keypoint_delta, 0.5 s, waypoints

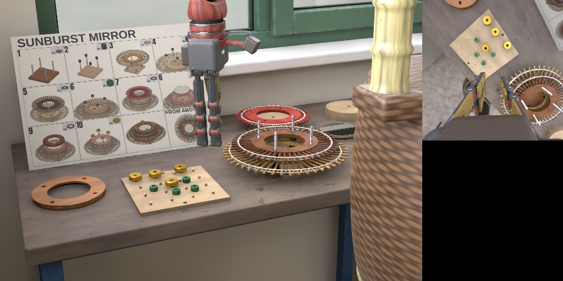R -9 355 1054, 1 100 1, 27 -1 96, 32. Camera 474, -1 33 94, 100 3 0

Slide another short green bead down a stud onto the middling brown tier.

R465572480508499504486500493
